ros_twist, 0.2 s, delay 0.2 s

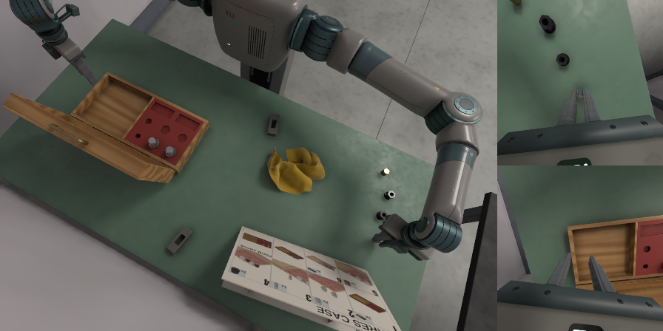R 482 -418 128, 0 0 -100, 26 97 0, 44. L 515 684 40, 0 0 -100, 26 97 0, 15. Base. Camera 773 308 900, -32 -12 -94, -46 89 4

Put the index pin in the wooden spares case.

right_twist: {linear: {x: 0.000, y: 0.000, z: 0.000}, angular: {x: 0.00, y: 0.00, z: 0.00}}
right_gripper: {position: 0.044}
left_twist: {linear: {x: 0.002, y: -0.003, z: 0.010}, angular: {x: 0.00, y: 0.00, z: 0.00}}
left_gripper: {position: 0.000}
cmd_vel: {linear: {x: 0.000, y: 0.000}, angular: {z: 0.00}}
